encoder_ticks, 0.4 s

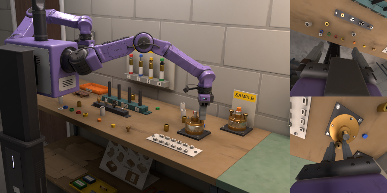R joints 127 47 -32 57 22 -68 24, 404 -715 106, 0 0 -100, 88 47 0, 25. L joints 129 21 78 110 95 98 -127, 359 -5 307, 0 0 -100, 0 -100 0, 94. Torso joints 779. Base. Camera -958 -1215 646, 81 50 -30, 53 -85 2
3492,2577,1684,2692,2302,1276,2323,25,3514,2289,2941,3302,3130,3168,599,94,779,0,0,2048

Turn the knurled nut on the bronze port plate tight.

3431,2517,1601,2689,2476,1258,2984,0,3513,2289,2940,3301,3130,3168,598,94,779,0,0,2048
